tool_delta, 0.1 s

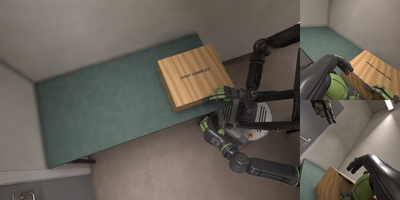R 338 1067 369, -88 48 -4, -48 -88 -1, 54, tips 15 12 125, 24 81 126, 6 81 126, -10 40 66, -21 39 60. L 276 907 197, 23 58 78, 96 -1 -27, 46, tips 15 -17 125, 24 -77 125, 6 -77 125, -10 -40 66, -21 -39 59. Base. Camera 1194, -3 95 32, 100 3 0

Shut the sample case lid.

R502493478500500500516t501492499i500508499m500508500r500500500l500500499 L500500500500500500499t500500500i500500500m500501500r500500500l499499499 B500500500
